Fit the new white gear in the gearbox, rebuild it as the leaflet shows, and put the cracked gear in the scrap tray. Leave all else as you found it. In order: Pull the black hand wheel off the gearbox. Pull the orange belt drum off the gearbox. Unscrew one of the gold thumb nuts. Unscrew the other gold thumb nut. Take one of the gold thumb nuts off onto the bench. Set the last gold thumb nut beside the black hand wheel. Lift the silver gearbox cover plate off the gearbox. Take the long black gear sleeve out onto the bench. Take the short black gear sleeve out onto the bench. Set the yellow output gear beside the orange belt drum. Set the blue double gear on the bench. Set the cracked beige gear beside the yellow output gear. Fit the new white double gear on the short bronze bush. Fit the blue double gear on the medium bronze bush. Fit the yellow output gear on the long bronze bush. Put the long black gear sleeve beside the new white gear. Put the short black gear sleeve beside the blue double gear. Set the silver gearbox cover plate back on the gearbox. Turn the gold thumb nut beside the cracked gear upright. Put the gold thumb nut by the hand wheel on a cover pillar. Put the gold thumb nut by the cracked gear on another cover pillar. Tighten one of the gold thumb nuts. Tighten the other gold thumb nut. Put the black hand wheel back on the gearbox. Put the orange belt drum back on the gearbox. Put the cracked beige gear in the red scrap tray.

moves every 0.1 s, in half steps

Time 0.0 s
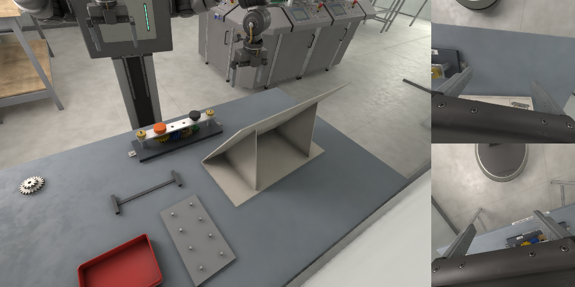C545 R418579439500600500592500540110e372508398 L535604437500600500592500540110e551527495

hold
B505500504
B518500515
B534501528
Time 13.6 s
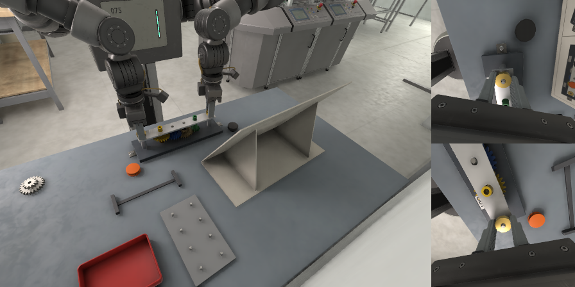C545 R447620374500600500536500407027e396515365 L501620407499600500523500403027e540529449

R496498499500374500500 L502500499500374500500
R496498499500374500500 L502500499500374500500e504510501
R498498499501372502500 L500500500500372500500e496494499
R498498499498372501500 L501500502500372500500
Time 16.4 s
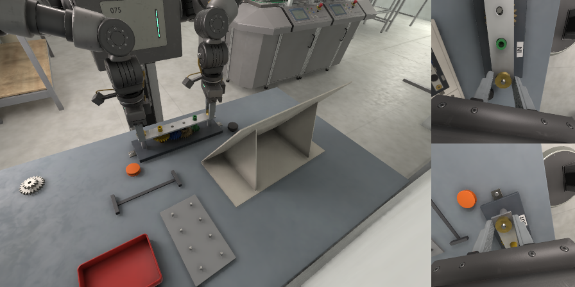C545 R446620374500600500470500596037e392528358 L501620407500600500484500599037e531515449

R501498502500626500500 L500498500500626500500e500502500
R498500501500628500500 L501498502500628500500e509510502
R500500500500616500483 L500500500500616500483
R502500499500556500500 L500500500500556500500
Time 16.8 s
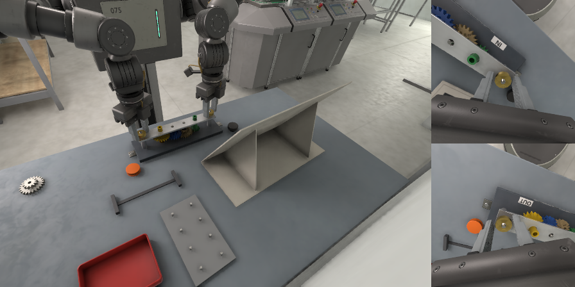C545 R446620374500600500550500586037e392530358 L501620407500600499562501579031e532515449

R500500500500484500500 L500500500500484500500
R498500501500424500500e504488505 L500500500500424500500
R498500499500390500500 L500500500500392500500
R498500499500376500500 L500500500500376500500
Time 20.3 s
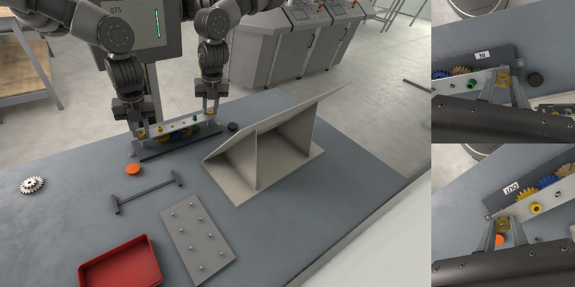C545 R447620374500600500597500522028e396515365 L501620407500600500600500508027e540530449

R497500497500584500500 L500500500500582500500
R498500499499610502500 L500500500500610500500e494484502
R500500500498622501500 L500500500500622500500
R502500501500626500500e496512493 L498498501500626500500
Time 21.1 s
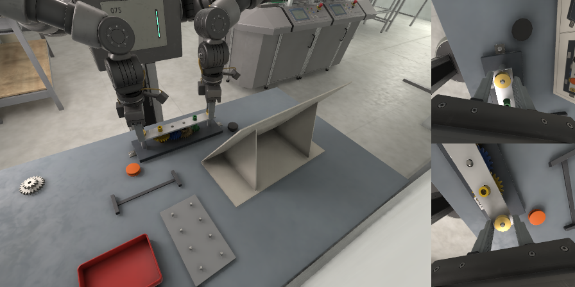C545 R446620374500600500519500402037e393521362 L501620407500600500505500400037e537524449

R498500501498628501500e498514492 L498500501500628500500e490482501
R500500500498628501500 L500500500498626501500
R501500502500626500500 L501498502498626501500
R500500500500628500500e496514493 L501500502500628500500e488480502
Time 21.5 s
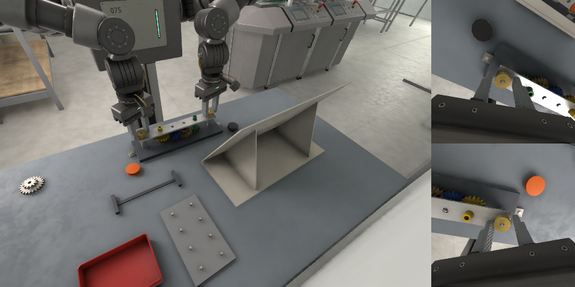C545 R446620374500600500444500417037e392525360 L501620407500600500433500426037e536521449

R500500500498626501500 L500500500499626498500
R500500500498626501500 L499500498500626500500
R500500500500626500500 L500498500500626500500e487480500
R500500500500628500500 L500498500500628500500
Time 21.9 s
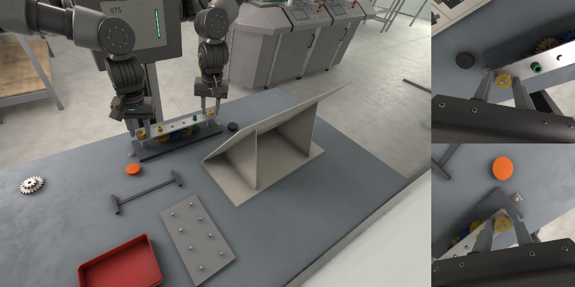C545 R446620374500600500400500503037e392528358 L501620407500600500401500517037e533517449

R500500500500628500500e501496502 L500500500500628500500
R500500500500626500500e502488506 L500500500500626500500e498498501
R500498500500626500500 L501498502500626500500
R501500502500628500500 L501500502500628500500
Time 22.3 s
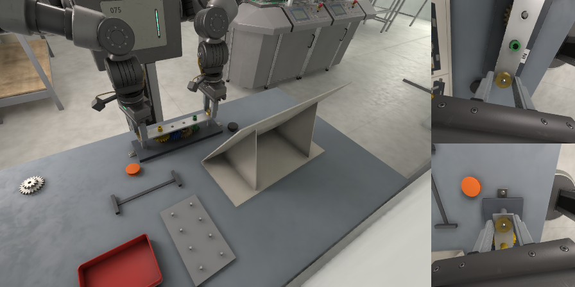C545 R446620374500600500440500580037e392528358 L501620407500600500452500588037e531515449

R500500500500628500500e501498502 L500500500500626500500e504504501
R500500500500628500500e502486506 L498500499500626500500
R500498500500626500500 L500500500500628500500
R499500502500614500483 L501500502500616500483
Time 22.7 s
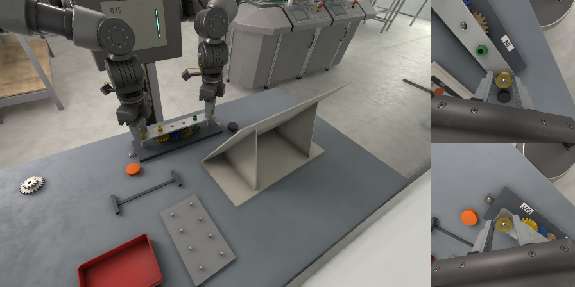C545 R447620374500600500526500597037e392528358 L501620407500600500539500592037e531514449

R498500501500556500500 L500500500500556500500
R500500500500486500500 L499500498500484500500
R499500498500426500500e504484507 L500498500500424500500
R499500498500390500500 L500498500500392500500
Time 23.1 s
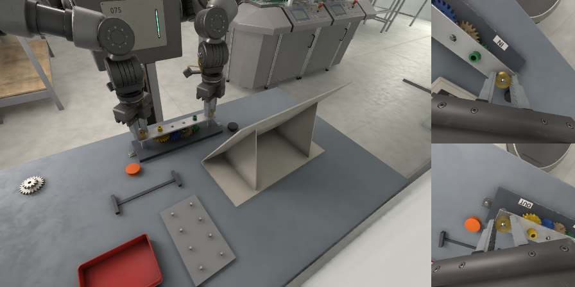C545 R446620374500600500530500595027e392528358 L501620407500600500542500591027e531514449

R499500498500374500500 L500498500500376500500
R499500498500372500490 L500498500500372500490
R500500500500372500500e507480508 L500498500500372500500e511514501
R500500500500374500500 L500498500500374500500
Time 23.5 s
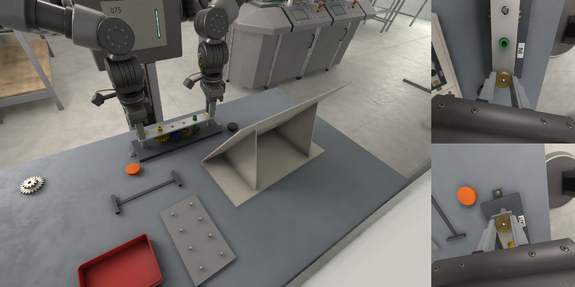C545 R446620374500600500454500589027e392525360 L501620407500600500466500594027e534518449

R500500500500374500500 L500498500500374500500
R498500501500372500500e505482509 L500498500500372500500
R498500501500374500500 L500498500500374500500
R498500501500372500500 L500498500500372500500e509514502
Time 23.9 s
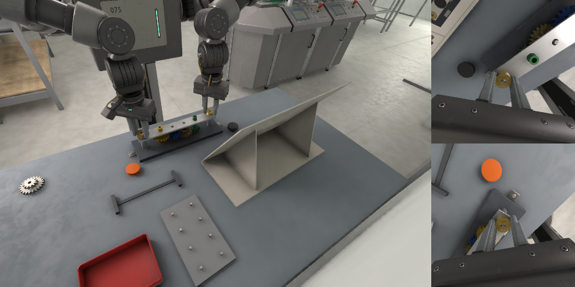C545 R447620373500600500400500508027e394521361 L501620407500600500402500522027e537522449

R498500501500374500500 L500498500500374500500
R496500501500372500500e505482511 L500498500500374500500
R496500501500374500500 L500498500500374500500
R496500501500374500500 L500498500500374500500e508514500
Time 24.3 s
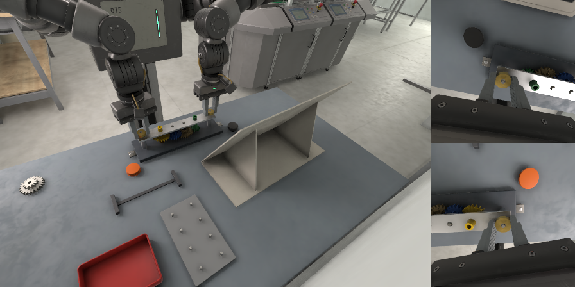C545 R447620374500600500432500427027e395518363 L501620407500600500422500437027e538526449

R496500501500374500500 L500498500500374500500
R496500499500372500500e506482513 L500498500500372500500
R496500499501374502500e502490506 L500498500500374500500
R496500499501374502500 L500498500500374500500e499494502
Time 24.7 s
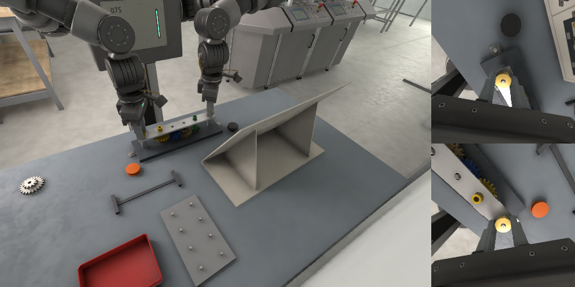C545 R447620374500600500515500401027e396515365 L501620407500600500500500400027e540529449

R496500499501374502500e500498500 L500498500500372500500e496488501
R495500497501374502500 L500498500500374500500
R495500497501374502500e496506495 L500498500500374500500e500502500
R495500497500374500500 L500498500500374500500e496492501
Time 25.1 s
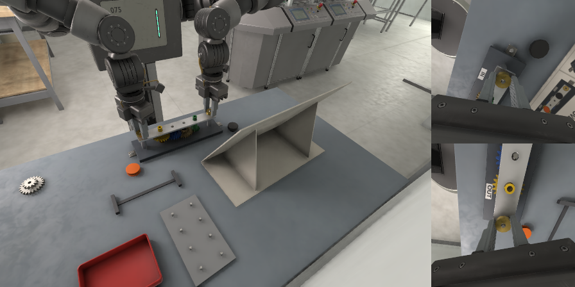C545 R447620374500600500586500450027e396515365 L501620407500600500578500438027e540528449

R497500497500372500500 L500498500500372500500
R497500497501384502514 L500498500500384500515e502504499
R497500497499444502510 L500498500500444500510
R497500497498514501500 L500498500500514500500
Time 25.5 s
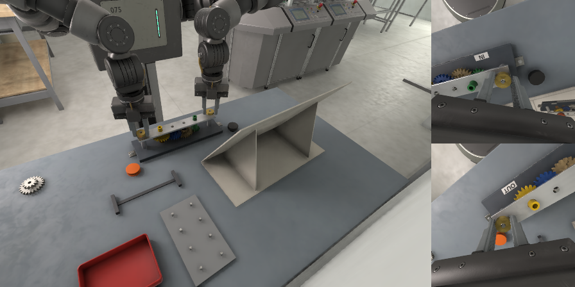C545 R446620374500600500598500519033e396514366 L501619407500600500600500504038e540528449

R499500498500576500500 L498500501500574500500
R499500498500610500500 L500500500500608500500
R500500500500624500500 L500500500500624500500e490480501
R501500502498626501500 L500500500500626500500
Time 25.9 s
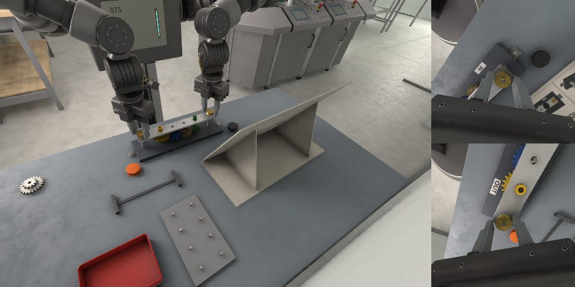C545 R446620373500600500589500454037e395517364 L501619407500600500582500442037e539526449

R501500502498628501500e498512492 L498500501500628500500
R500500500500626500500 L500500500499628498500
R500500500500626500500 L500500500499628498500e490480501
R500500500500628500500 L500500500500628500500
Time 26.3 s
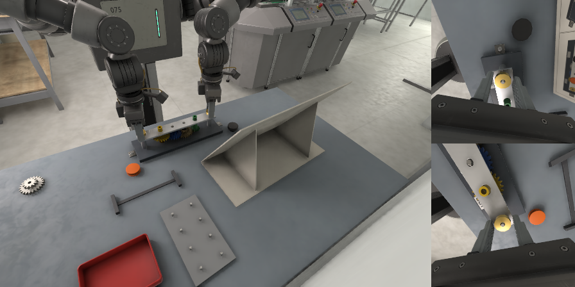C545 R446620374500600500519500402037e394520362 L501620407500600500505500400037e537523449

R500500500500628500500e496514493 L500498500500626500500
R500498500500626500500 L500500500500626500500e488480502
R498500501498626501500 L500500500500626500500
R498500501498626501500 L500498500500626500500
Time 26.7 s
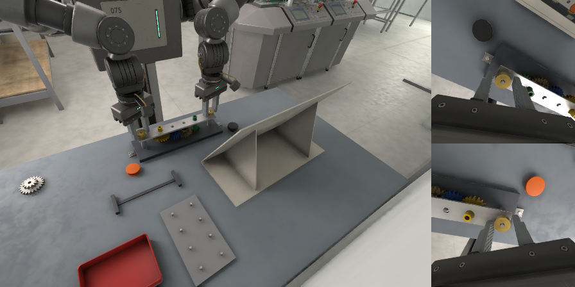C545 R446620374500600500435500424037e393523360 L501620407500600500425500434037e534519449

R500500500500626500500 L500498500500626500500e488480502
R502500499500626500500 L500500500500628500500
R501500502500626500500e501512496 L498500501500626500500
R498500501500628500500 L501500502500626500500
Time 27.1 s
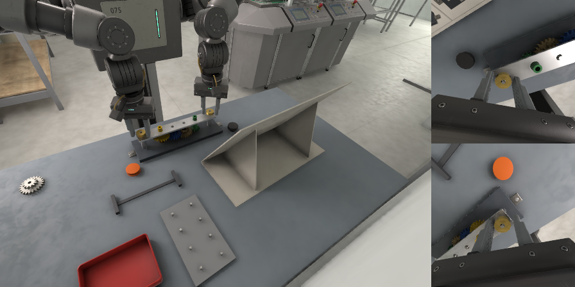C545 R446620374500600500400500492037e392527359 L501620407500600500400500506037e532515449

R500498500500628500500 L500498500500626500500e501496502
R500500500500626500500e502504499 L500500500500628500500
R500500500498628501500e506490505 L500500500500628500500
R501500502500626500500 L500500500500626500500e504502501
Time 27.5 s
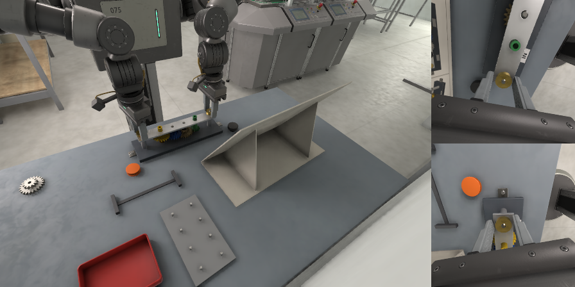C545 R446620373500600500441500580037e392527358 L501619407500600500453500588037e530514449

R499500502500626500500 L498500501500626500500
R500500500500628500500e500502500 L500500500500628500500
R501500498500626500500e504486507 L502500499500626500500
R500498500500620500500 L501498502500620500500
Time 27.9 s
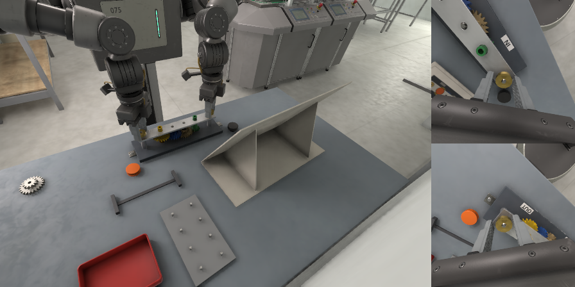C545 R446620373500600500526500597037e392527359 L501620407500600500539500592037e530513449

R499498502500578500500 L499498502500578500500
R499500502500532500500
L500502500500504500500
L502500499
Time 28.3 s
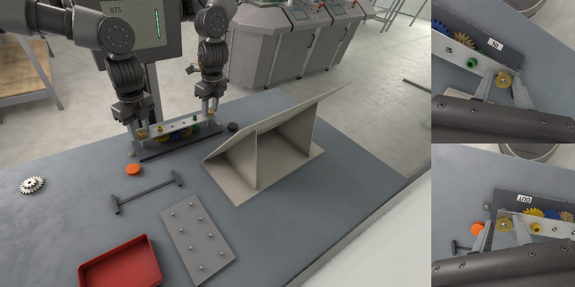C545 R446620374500600500557500582037e392528358 L501619407500600500568500573037e529512449

hold
R500500500500488500483 L500498500500488500483
R500500500500468500500 L500500500500468500500
R500500500500436500500e501488504 L500500500500438500500
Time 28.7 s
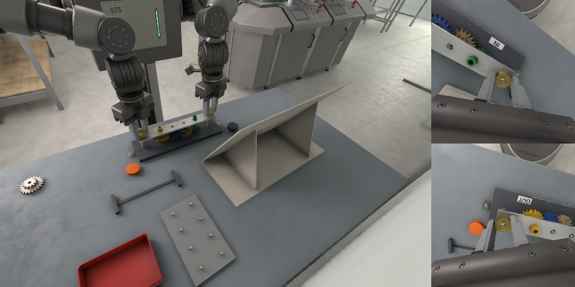C545 R446620374500600500549500587028e392528358 L501619407500600500561500580027e529512449

R499498498500402500500 L500500500500404500500
R499498498500382500500 L500500500500382500500
R499498498500374500500e503482510 L500500500500374500500e513516500
R499498498500372500490 L500500500500372500490
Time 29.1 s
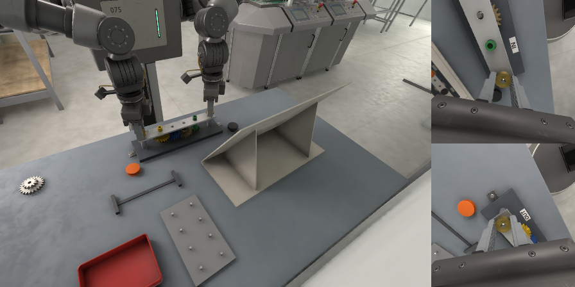C545 R446620374500600500475500597027e392525360 L501619407500600500489500599027e532515449

R500498500500372500500 L500500500500372500500
R500498500500372500500e505482509 L500500500501372502500e513518500
R498498501500372500500 L499500498500372500500
R498498501500374500500 L499500498500374500500
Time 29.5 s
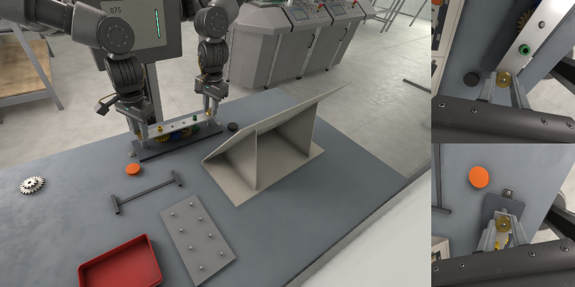C545 R446620374500600500413500550027e393522361 L501619407500600500422500562027e535519449

R498500501501374502500e505480511 L499500498498374501500
R498500501501374502500 L499500498498372501500
R498500501501372502500 L499500498498372501500e511514501
R496500501501374502500 L500500500500374500500
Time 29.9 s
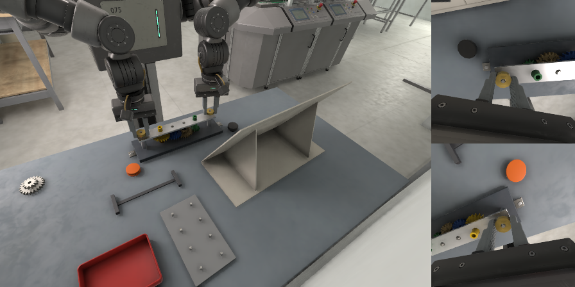C545 R447620374500600500411500454027e394518363 L501619407500600500406500467027e537523449

R496500501500372500500e506480513 L500500500500374500500
R496500501501374502500 L500500500500374500500
R496500501501374502500 L500500500500372500500e508516500
R496500499501374502500e497502497 L502500499500372500500
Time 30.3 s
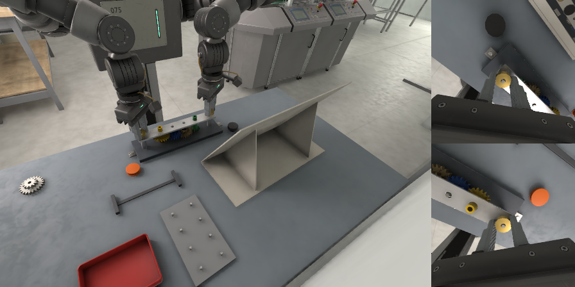C545 R447620374500600500481500402027e396515366 L501619407500600500468500405027e539526449

R496500499500374500500 L500500500500374500500
R496500499501374502500 L500500500500374500500e504508501
R495500497499372502500e500502500 L500500500500372500500e498494501
R495500497500372500500 L500500500500372500500
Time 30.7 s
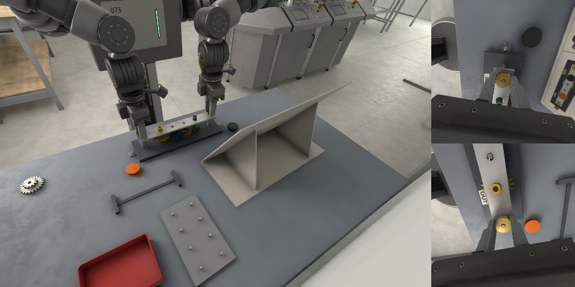C545 R447620374500600500565500424027e396515365 L501619407500600500554500416027e539527449

R495500497500374500500 L500500500500374500500e504506501
R495500497498374501500 L500500500500374500500e500500500
R497500497498374501500 L500500500500374500500e496492499
R497500497498412501514 L500500500500412500514
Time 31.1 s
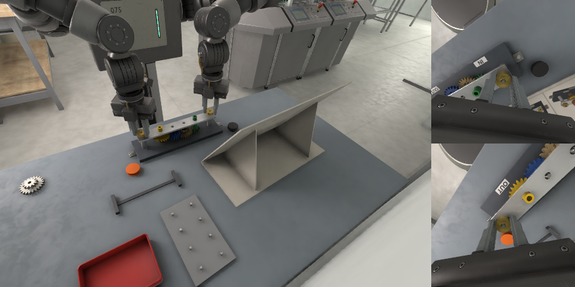C545 R447620374500600500600500504027e396513367 L501619407500600500599500489027e540527449

R497500497501480502510 L500502500500480500510
R497500497499548502500 L500502500500546500500
R499500498498594501500 L500500500500594500500e492482502
R500498500498618499500 L500498500500618500500
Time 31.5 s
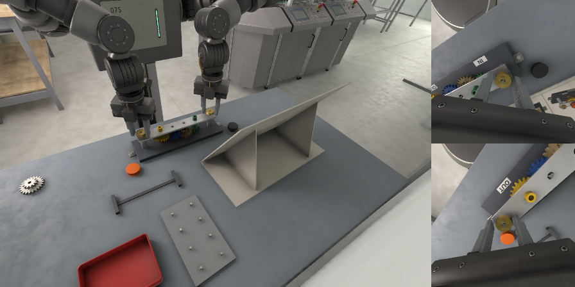C545 R446620374499600500599501485037e396514366 L501619407500600500596500472037e539526449

R500498500499626498500e493514490 L498498501500626500500
R501500502500626500500 L498500501500628500500
R501500502500626500500 L500500500500628500500e490480501
R500500500500628500500 L502500499500626500500
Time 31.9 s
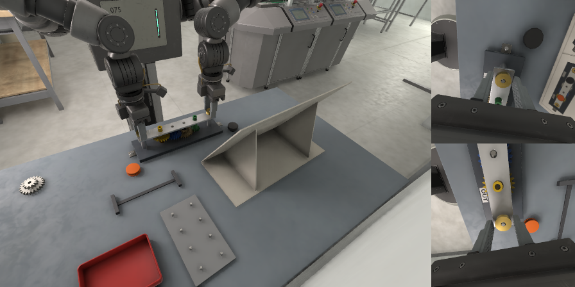C545 R446619374500600500550500414037e395517364 L501619407500600500537500407037e537523449

R500500500500626500500 L500498500498626499500
R500500500500626500500e498514492 L498500501498626501500e488480502
R500500500498626501500 L498500501500626500500
R500500500498626501500 L500498500500626500500
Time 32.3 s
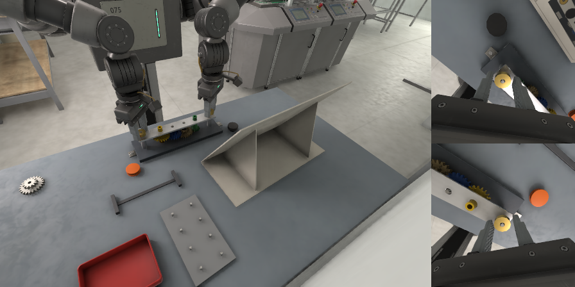C545 R446619374500600500464500407037e393520362 L501619407500600500451500413037e535518449

R500500500500626500500 L500500500500626500500
R500500500500626500500e496514493 L502500499500626500500e485480500
R498500501500626500500 L500500500499626498500
R501500502498628501500 L499498502500628500500
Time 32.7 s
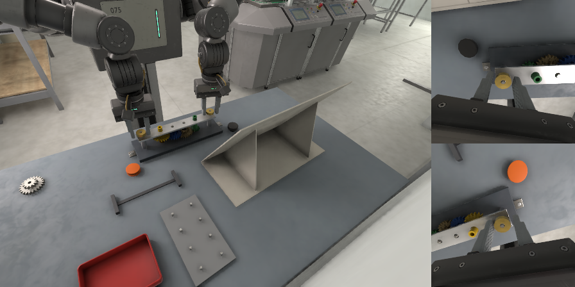C545 R446620373500600500409500459037e392524360 L501619407500600500404500473037e532515449

R500500500500628500500e498514494 L501498502500628500500e501498502
R500500500500626500500 L502500499500626500500
R500500500500626500500 L501502498498626501500
R500500500500626500500 L500500500500626500500e502500501
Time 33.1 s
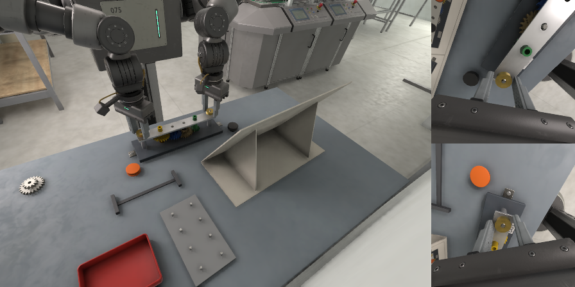C545 R446619374500600500417500556037e392527358 L501619407500600500426500568037e531514449

R498500501500626500500e502498501 L498498501500626500500
R500500500500626500500e502486506 L498500501500626500500
R501498502500626500500 L500500500500626500500e504504501
R501500502500626500500 L501500502500626500500
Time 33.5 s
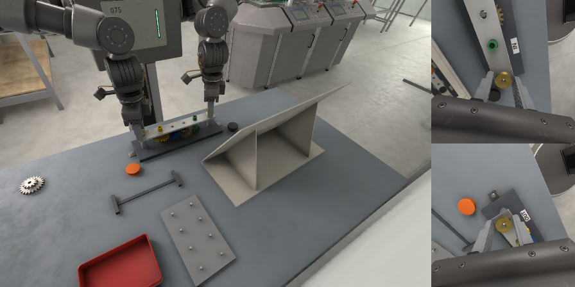C545 R446619374500600500493500600037e392527359 L501619407500600500507500600037e531514449

R500500500500626500500 L502500499500626500500
R500502500500588500483 L500500500500588500483
R498500499500520500500 L498498501500520500500
R500500500500452500500e504488505 L498498501500452500500
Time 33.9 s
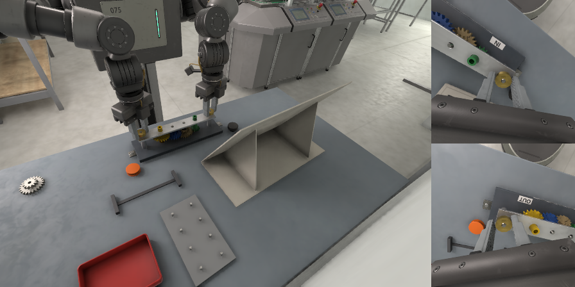C545 R446620374500600500548500588028e392530357 L501619407500600500560500580028e531513450

R499498498500406500500 L500500500500406500500
R499498498500380500500 L500500500500382500500
R499498498500372500500 L500500500500374500500
R499498498500374500490e505480509 L500500500500374500490
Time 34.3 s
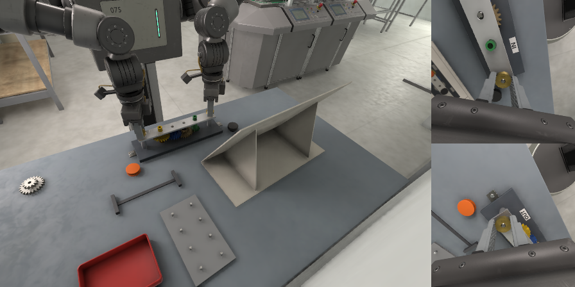C545 R446620374500600500474500597027e392527358 L501619407500600500489500599027e533517449

R500498500500374500500 L500500500500372500500
R500498500500374500500 L500500500500372500500e508514500
R498498501500372500500 L500500500500372500500
R498498501500372500500e505480511 L500500500500374500500
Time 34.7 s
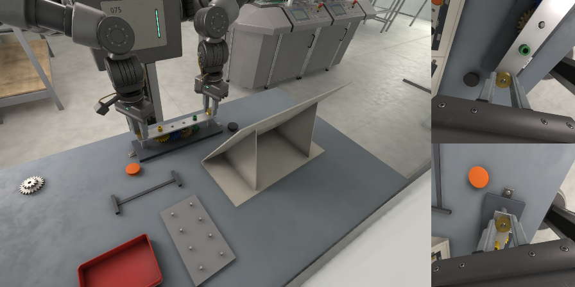C545 R447620374500600500414500551027e393524360 L501619407500600500421500562027e536520449

R498498501500374500500 L500500500500374500500
R498498501500374500500 L500500500500374500500
R498498501500372500500e505482511 L500500500500372500500e509514502
R498498501500372500500 L500500500498372501500
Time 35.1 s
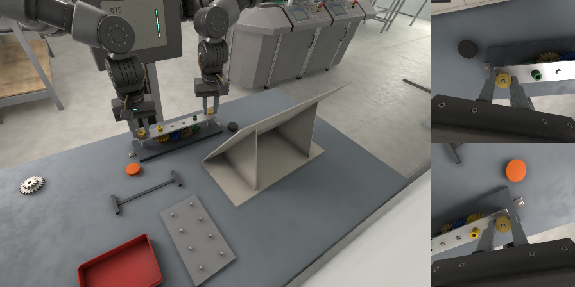C545 R447619374500600500411500454027e394520362 L501619407500600500406500467027e538524449

R496498501500372500500 L500500500498372501500
R496498501500372500500e505480511 L500500500500372500500
R496498499500374500500 L500500500500374500500
R496498499500374500500 L500500500498374501500e506512500
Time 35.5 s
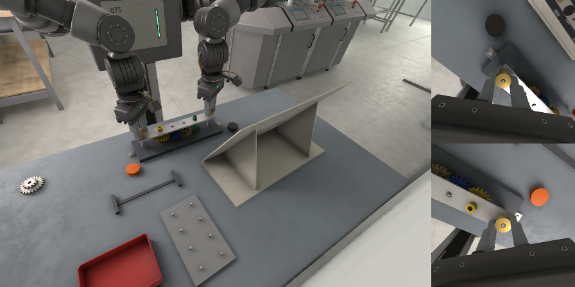C545 R447619374500600500481500402027e395516364 L501619407500600500467500406027e540528449

R496500499501372502500 L500498500500372500500e499492502
R496498499501374502500e503496503 L500498500500374500500e496490501
R498498499501374502500 L500496500500374500500
R498498499500374500500 L500498500500374500500e504508501
